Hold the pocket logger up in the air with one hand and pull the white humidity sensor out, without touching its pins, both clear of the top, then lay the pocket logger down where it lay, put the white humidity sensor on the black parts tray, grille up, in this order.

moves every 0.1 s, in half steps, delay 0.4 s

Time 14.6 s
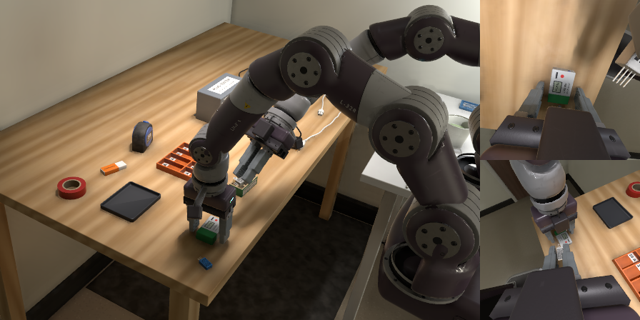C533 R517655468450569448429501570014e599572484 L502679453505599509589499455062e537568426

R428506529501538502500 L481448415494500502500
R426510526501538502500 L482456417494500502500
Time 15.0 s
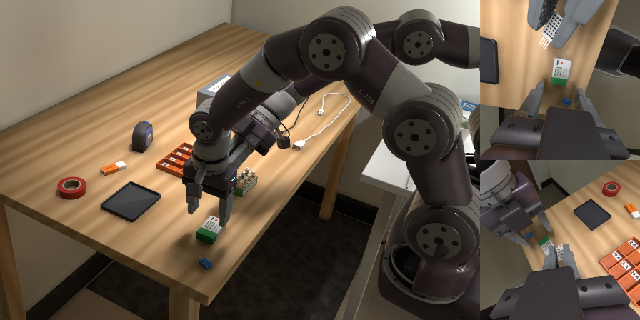C533 R505655474441569458444501583014e594575484 L501664448504600508590500455062e542558420

R426538500501538502500 L496486476496500499500
R430542494501536504500
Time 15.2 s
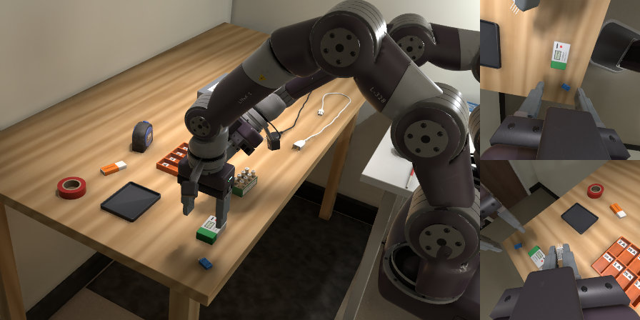C533 R497656477436569467455501589014e590577483 L499659439503600507590500456062e544554414

R445534494501526504500
R464522493501518502500
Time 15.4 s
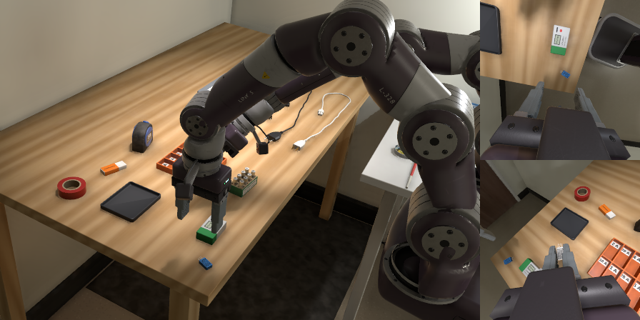C533 R488658479432569476467501594014e585581482 L497655431502600505590500456062e546552411

R482510496501510502500
hold
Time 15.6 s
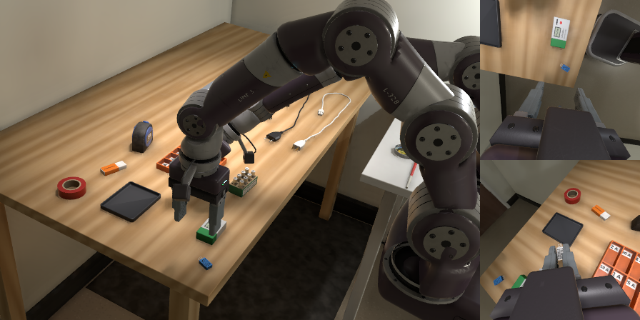C533 R480663479429569485481501598014e579585480 L496653428502600504590500456062e546552409

R502498499
hold
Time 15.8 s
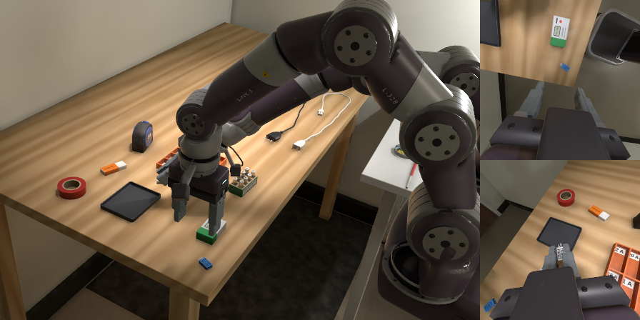C533 R473667479428569493491501600014e574590477 L496653428502600504590499456062e546552409

hold
R489504499
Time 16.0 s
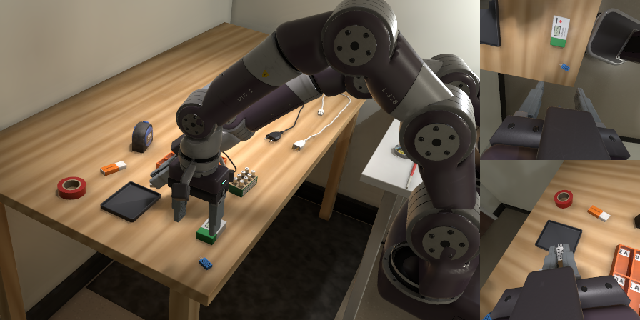C533 R471669478427569496495500600014e571591476 L496653428502600503590499456062e546552409

R475512500
R460522499
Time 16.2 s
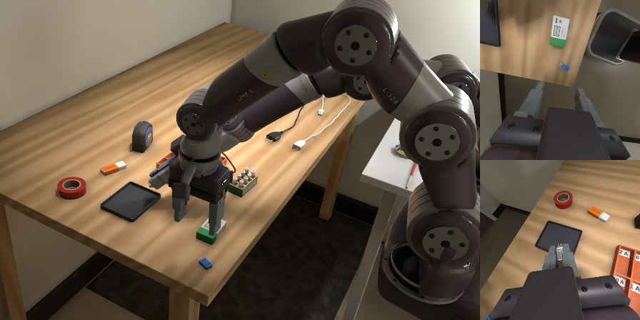C533 R471669478427568496495500600014e571591476 L496653428502600503590499456062e546552409

R453530497
R466536501
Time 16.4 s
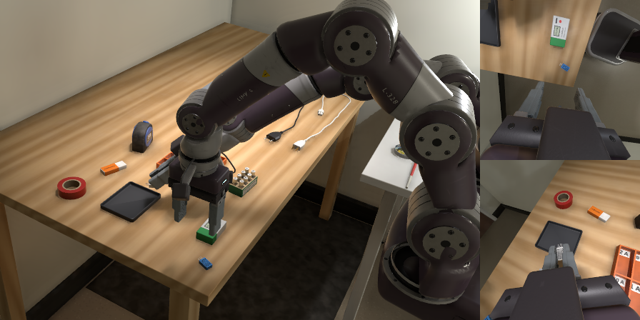C533 R470669478427568496495500600014e571591476 L496653428502600503590499456062e546552409

R485534501501502502500
R497524499
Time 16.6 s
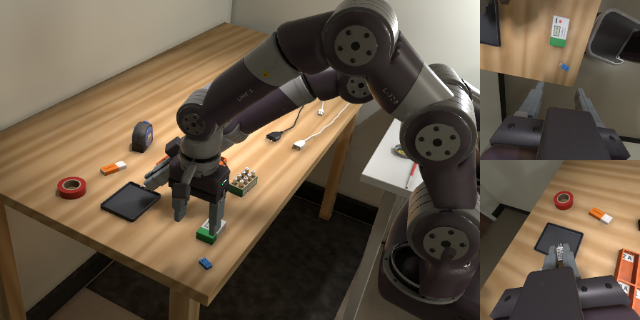C533 R467671478427569496495500600014e569593476 L496653428502600503590499456062e546552409

R502516499
hold
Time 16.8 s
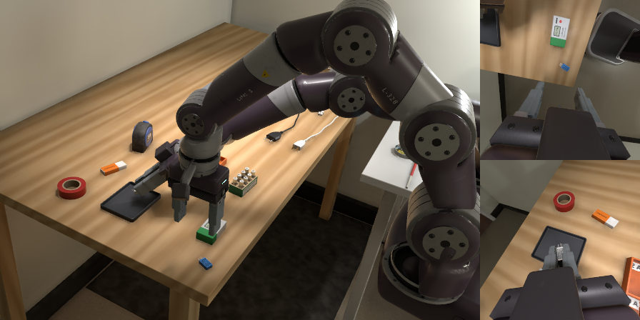C533 R462675478428569496495500600014e566601476 L496654428502600503590499456062e546552409

hold
R504506501
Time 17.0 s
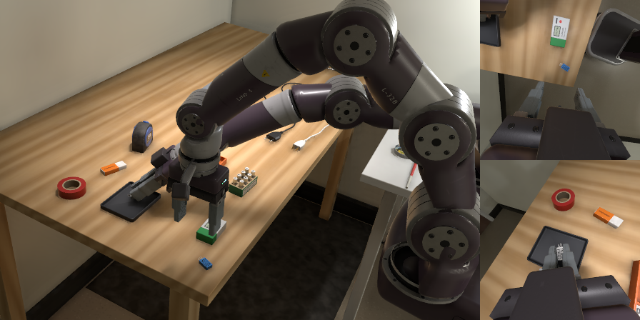C533 R460679478427569497495500600014e565608476 L496653428502600503590499456062e546552409

R504508501
R504510501
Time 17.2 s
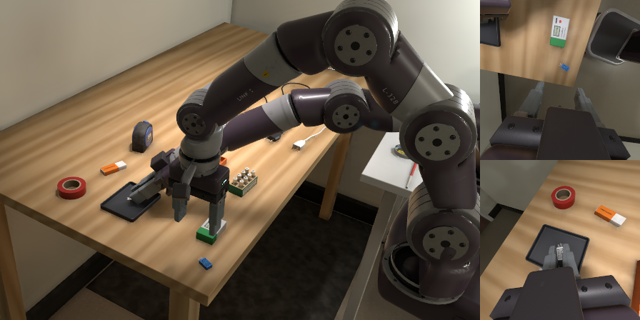C533 R460680478427568497495500600014e565610476 L496653428502600503590499456062e546552409

hold
hold
R504506501
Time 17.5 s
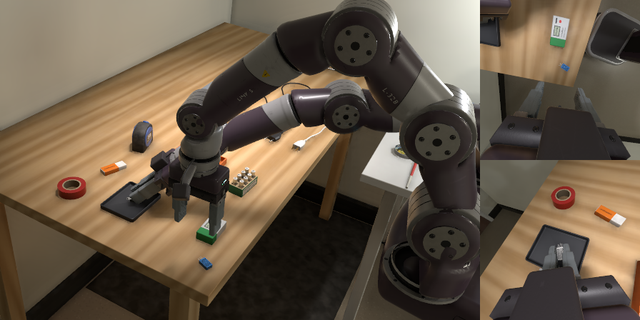C533 R460680478427568497495500600014e565610476 L496653428502600503590499456062e546552409

R504502499499500498514
hold
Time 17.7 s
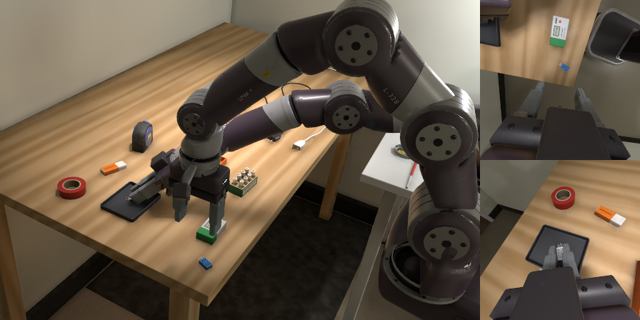C533 R460680478427568497495500600014e565611476 L497653428502600503590499456062e546552409

hold
R504498501
R504496501
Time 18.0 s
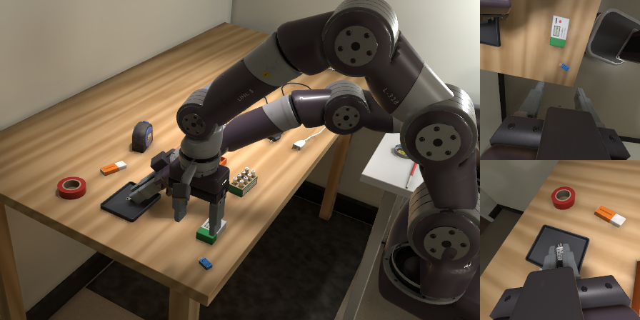C533 R460680478427568497495500600014e565611476 L496653428502600503590499456062e546552409

R509478501
R515456501
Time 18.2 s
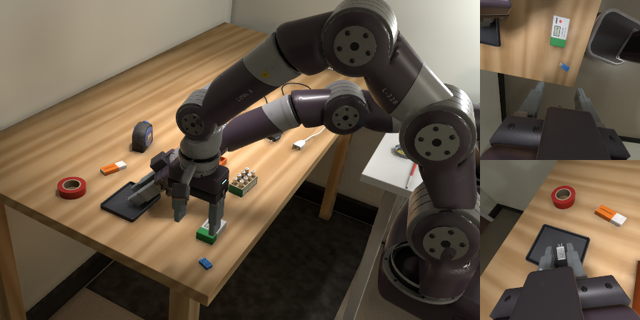C533 R460680478427568497496500600028e565611475 L496654428502600503590499456062e546552409

R532434506
R551424512
R561436517
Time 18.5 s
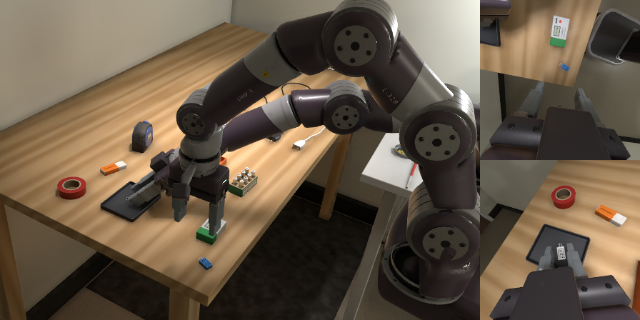C533 R460680478427568497495500600028e565611475 L496653428502600503590499456062e546552409

R565460522e534428514
R565474524
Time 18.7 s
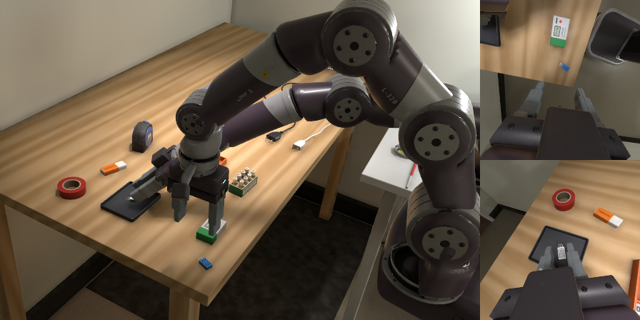C533 R461676478427568497496500600028e566605476 L496654428503600503590499456062e546552409

R573470528500500500500
R588464529
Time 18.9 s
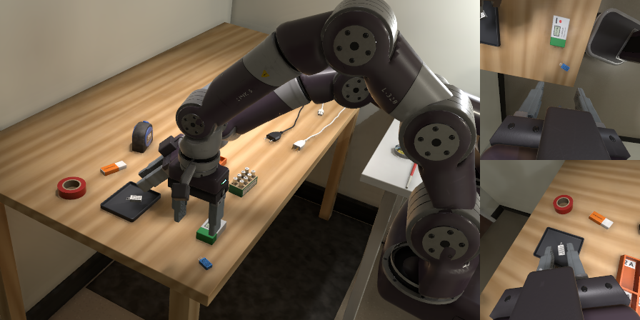C533 R466668479427568497496500600028e568593476 L496653428503600503590499456062e546552409

R583468526
R562476521
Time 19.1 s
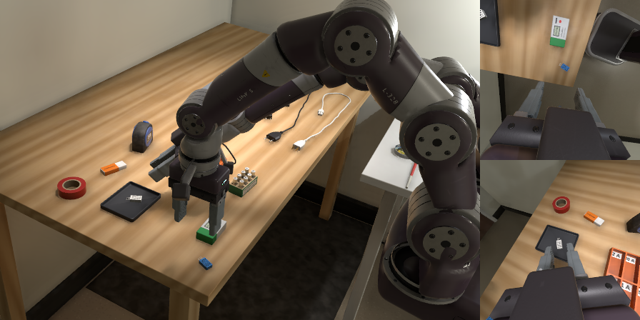C533 R472664481427568497496500600028e572585477 L496653428503600503590499456062e546552409

R536488513
hold
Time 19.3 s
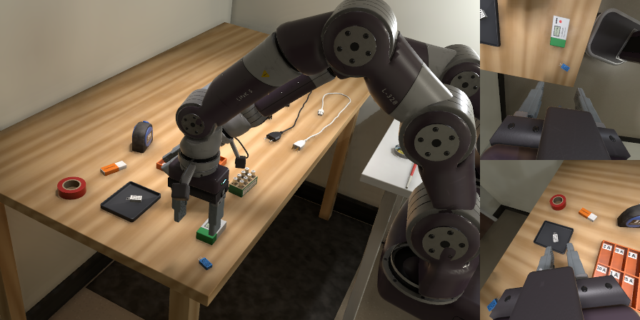C533 R479661484427568497496500600028e578580479 L496654428503600503590499456062e546552409

hold
hold
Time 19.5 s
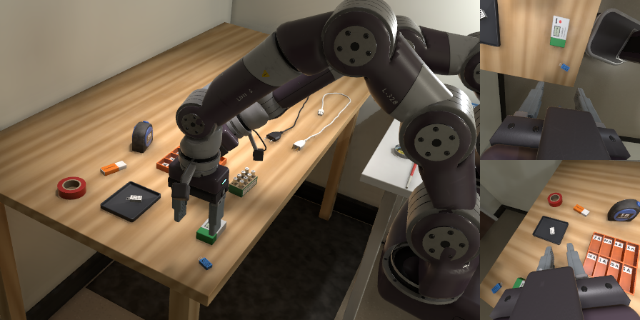C533 R488657487426568497496500600028e586576480 L496653428503600503590499456062e546552409

hold
hold
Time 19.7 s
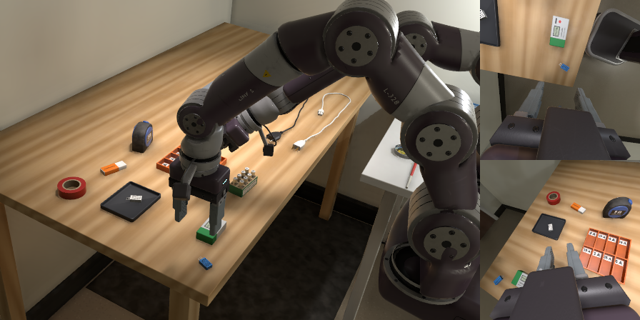C533 R492655488427568497496500600028e590574480 L497653428502600503590499456062e546552409

R503496501
hold
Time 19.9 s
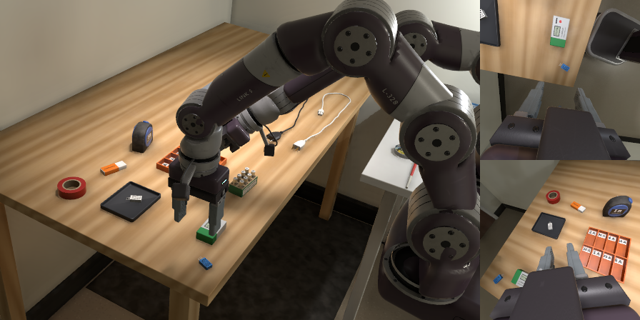C533 R492656488427568497496500600028e590574480 L496654428503600503590499456062e546552409

hold
hold
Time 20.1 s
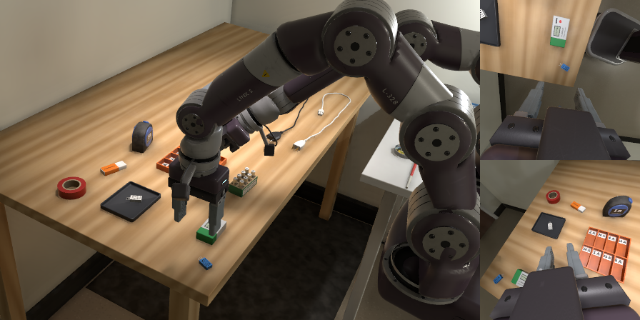C533 R492655488427568497496500600028e590574480 L496653428502600503590499456062e546552409

hold
hold
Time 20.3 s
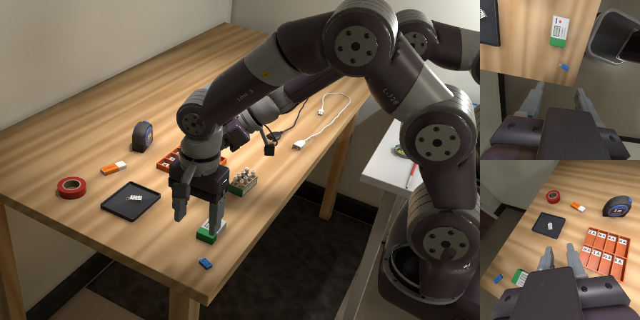C533 R492655488427568497496500600028e590574480 L496653428502600503590499456062e546552409

hold
hold
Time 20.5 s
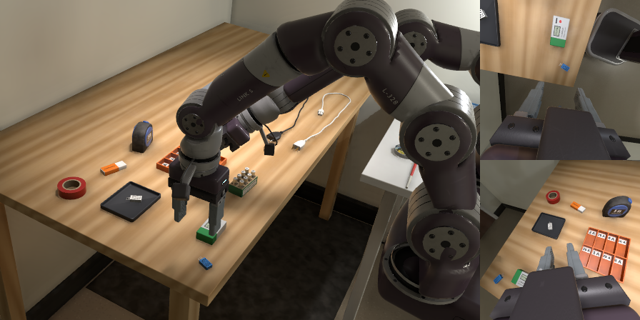C533 R492655488427568497496500600028e590574480 L496653428502600503590499456062e546552409

hold
hold
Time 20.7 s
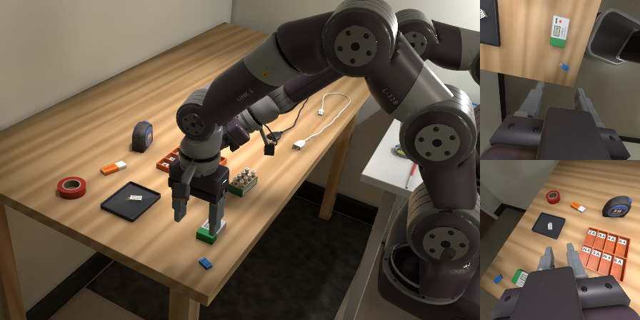C533 R492655488427568497496500600028e590574480 L496653428502600503590499456062e546552409

hold
hold
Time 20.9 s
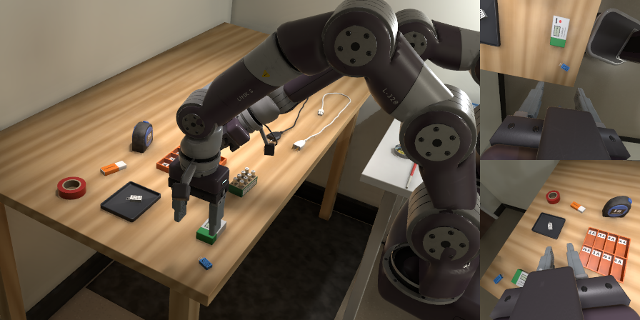C533 R492655488427568497496500600028e590574480 L496653428502600503590499456062e546552409

hold
hold
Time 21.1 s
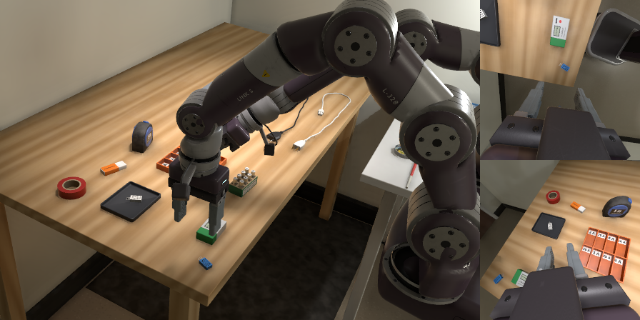C533 R492655488427568497496500600028e590574480 L496653428502600503590499456062e546552409

done
